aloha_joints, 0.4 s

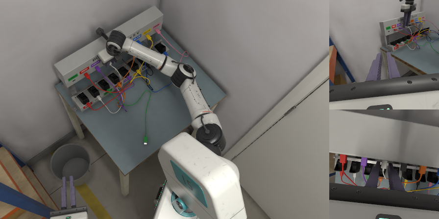R joints 62 54 -42 69 -123 95 32, 573 -514 952, 22 -12 -97, -49 -87 0, 24. L joints 42 57 -69 113 145 -5 91, 497 43 965, 51 -85 -17, -86 -51 -3, 16. Torso joints 375. Base. Camera 185 185 2254, 5 -40 -91, -93 -35 10
[0.733, 0.990, -1.212, 1.972, 2.531, -0.088, 1.588, 0.13, 1.090, 0.947, -0.725, 1.201, -2.141, 1.651, 0.555, 0.19, 0.375, 0.000, 0.000, 0.000]

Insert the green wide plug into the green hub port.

[0.733, 0.990, -1.212, 1.972, 2.531, -0.088, 1.588, 0.13, 1.094, 0.959, -0.721, 1.232, -2.132, 1.674, 0.570, 0.19, 0.375, 0.000, 0.000, 0.000]
